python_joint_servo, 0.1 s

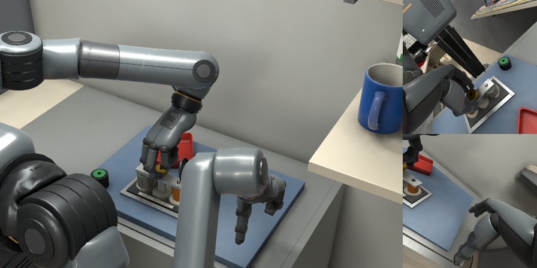R joints -13 31 6 141 25 -89 20, 435 -336 121, 0 0 -100, 100 -6 0, 96, tips 17 -13 122, 29 106 123, 6 107 125, -13 40 67. L joints 89 3 -78 48 117 -107 -127, 500 -94 107, 1 0 -100, 98 -20 1, 31, tips 17 -23 123, 26 -71 125, 6 -70 124, -13 -40 67. Torso joints 636. Camera -315 -601 885, 72 37 -59, 46 -89 1
right.servo_j([-0.228, 0.547, 0.108, 2.464, 0.438, -1.550, 0.357])
right.gripper.move(0.096)
right.move_thumb(0.017, -0.013, 0.122)
right.move_index(0.029, 0.106, 0.123)
right.move_middle(0.006, 0.107, 0.125)
right.move_ring(-0.013, 0.040, 0.067)
left.servo_j([1.552, 0.056, -1.356, 0.844, 2.047, -1.867, -2.221])
left.gripper.move(0.031)
left.move_thumb(0.017, -0.023, 0.123)
left.move_index(0.026, -0.071, 0.125)
left.move_middle(0.006, -0.070, 0.124)
left.move_ring(-0.013, -0.040, 0.067)
torso.move(0.636)

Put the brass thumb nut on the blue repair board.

left.servo_j([1.550, 0.058, -1.352, 0.842, 2.052, -1.859, -2.200])
left.gripper.move(0.024)
left.move_thumb(0.017, -0.028, 0.123)
left.move_index(0.026, -0.066, 0.125)
left.move_middle(0.006, -0.065, 0.124)
